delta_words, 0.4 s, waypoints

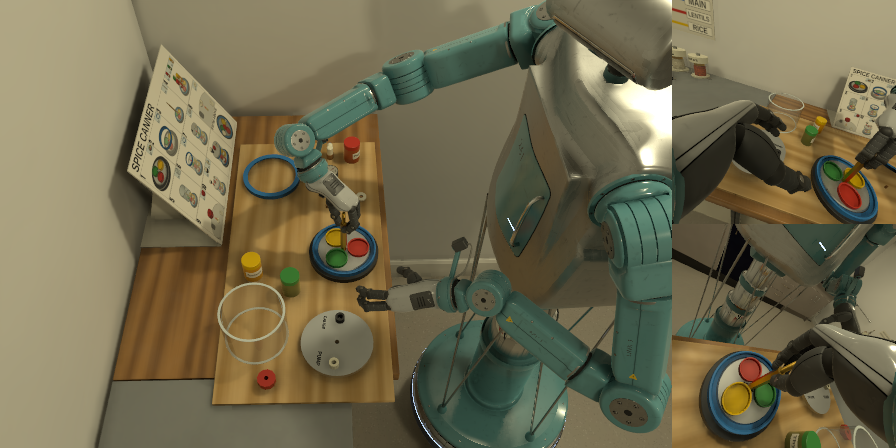R 5 1058 827, 2 100 -6, 79 -5 -61, 6, tips 15 36 124, 24 58 126, 6 57 125. L 82 1028 658, -43 57 70, 85 0 53, 80, tips 15 0 125, 21 -94 126, 4 -94 125. Base. Camera 1180, -1 79 62, 100 1 0

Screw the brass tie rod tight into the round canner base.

R right 1 down 1 away 2 cw 45 close 6t501517494i498490496m499492497 L right 0t500500500i500500500m500501500 B500500500
